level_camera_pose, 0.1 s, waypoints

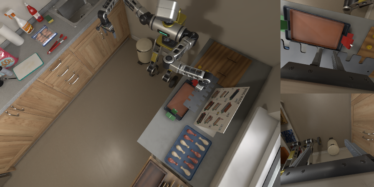R -378 998 944, 0 100 0, -81 0 58, 110. L 372 1074 399, -1 100 1, 64 0 77, 31. Base. Camera 1281, -9 94 32, 100 9 0
R406750486500600500419500558110 L593769350499600501564500577031 B500500500

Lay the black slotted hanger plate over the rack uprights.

L582766342496600500570503571000 B501500500
